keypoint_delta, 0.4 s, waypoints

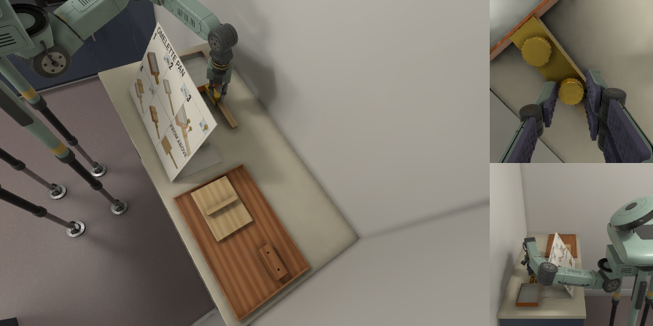R 23 768 667, 0 100 0, 99 0 -10, 28. Base. Camera 824, 15 89 44, 99 -17 0

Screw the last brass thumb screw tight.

R500501499510499500489499501 B500500500
